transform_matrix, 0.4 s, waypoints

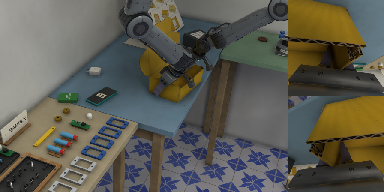R 318 -160 29, 48 9 -87, -34 94 -9, 27. L 237 52 30, 42 27 -87, -37 92 11, 28. Base. Camera -846 955 913, 67 -51 -54, -58 -81 4
right matrix: -0.806 -0.342 0.484 0.318 -0.342 0.935 0.091 -0.160 -0.483 -0.092 -0.870 0.029; gripper: 0.027
left matrix: -0.829 -0.373 0.417 0.237 -0.277 0.921 0.275 0.052 -0.486 0.112 -0.866 0.030; gripper: 0.028
base: 0.000 0.000 0.000

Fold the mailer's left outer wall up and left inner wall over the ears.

right matrix: -0.799 -0.338 0.496 0.318 -0.339 0.936 0.093 -0.160 -0.496 -0.094 -0.863 0.014; gripper: 0.021
left matrix: -0.823 -0.382 0.419 0.237 -0.271 0.914 0.301 0.053 -0.498 0.134 -0.856 0.016; gripper: 0.021
